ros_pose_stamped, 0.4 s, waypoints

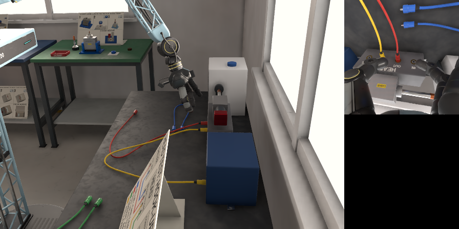R 850 171 124, 35 -15 -93, 9 99 -13, 63, tips 0 -43 168, 30 125 157, 0 43 172, -30 125 157. Camera 910 -1201 749, -10 90 -43, 100 9 -4
pose: {position: {x: 0.8502, y: 0.1705, z: 0.1239}, orientation: {x: 0.032, y: 0.981, z: -0.070, w: 0.180}}
gripper: {position: 0.0626}
thumb: {thumb_x: 0.0000, thumb_y: -0.0430, thumb_z: 0.1680}
index: {index_x: 0.0303, index_y: 0.1252, index_z: 0.1566}
middle: {middle_x: 0.0000, middle_y: 0.0429, middle_z: 0.1716}
ring: {ring_x: -0.0303, ring_y: 0.1248, ring_z: 0.1569}

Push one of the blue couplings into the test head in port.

pose: {position: {x: 0.8010, y: 0.1831, z: 0.1363}, orientation: {x: 0.246, y: 0.958, z: -0.022, w: 0.146}}
gripper: {position: 0.0723}
thumb: {thumb_x: 0.0000, thumb_y: -0.0487, thumb_z: 0.1754}
index: {index_x: 0.0303, index_y: 0.1251, index_z: 0.1566}
middle: {middle_x: 0.0000, middle_y: 0.0470, middle_z: 0.1777}
ring: {ring_x: -0.0303, ring_y: 0.1246, ring_z: 0.1573}
